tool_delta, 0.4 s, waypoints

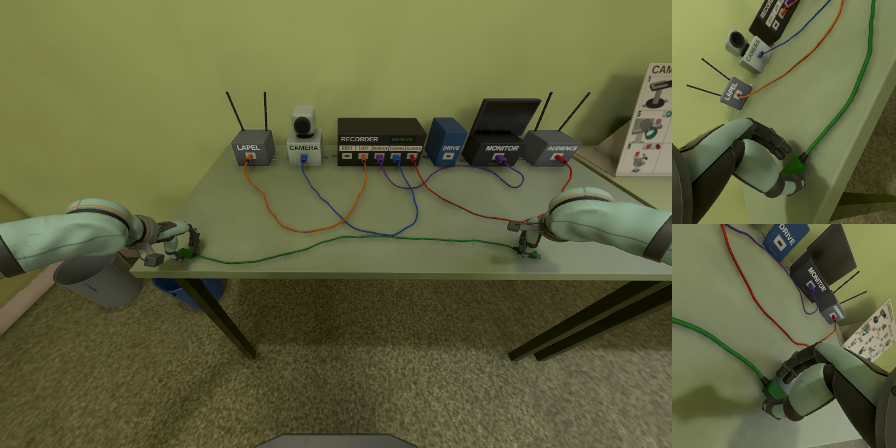R 467 427 356, 12 99 -7, 50 0 86, 31, tips 13 17 105, 18 61 105, 3 61 105. L -362 426 345, -13 99 4, -26 0 -96, 32, tips 13 -17 104, 17 -61 106, 3 -62 105. Base. Head 0 32. Camera 447, 0 70 72, 100 0 0

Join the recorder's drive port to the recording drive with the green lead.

R500499506500499500499t500499500i500500500m500501500 L501501505500500500500t500501500i500499500m500500500 B500500500
